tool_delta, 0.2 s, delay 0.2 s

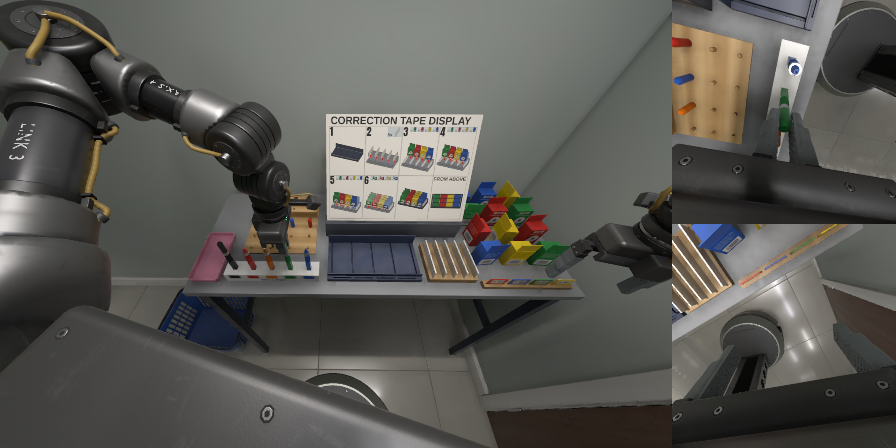R 478 387 198, 0 100 0, 96 0 -27, 110. L -129 454 318, 0 100 0, -1 0 -100, 13. Camera 597, 0 76 65, 100 0 0

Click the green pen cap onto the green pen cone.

R501499500500500500500 L500500496500500500487
